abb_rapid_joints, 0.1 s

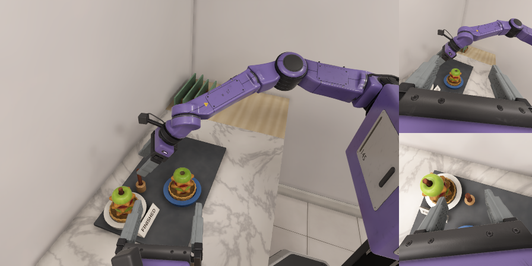R joints 100 1 60 54 83 46 23, 722 38 146, 57 25 -78, 40 -92 0, 70. L joints 144 62 15 89 53 -84 96, 538 284 331, 21 -98 -7, -98 -21 6, 94. Torso joints 740. Camera 438 504 709, 18 -75 -64, -96 -27 5
T_ROB_R: MoveAbsJ [100.1,1.5,60.5,53.8,82.8,45.6,23.1], vmax, fine, tool0;
T_ROB_R: g_MoveTo 70.1;
T_ROB_L: MoveAbsJ [144.4,61.5,15.4,88.9,52.5,-84.3,96.5], vmax, fine, tool0;
T_ROB_L: g_MoveTo 94.0;
Set_torso [740.3];

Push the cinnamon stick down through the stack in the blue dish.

T_ROB_R: MoveAbsJ [96.4,-2.7,62.2,43.5,85.4,46.4,16.2], vmax, fine, tool0;
T_ROB_L: MoveAbsJ [144.5,61.6,15.4,89.0,52.5,-84.3,96.5], vmax, fine, tool0;
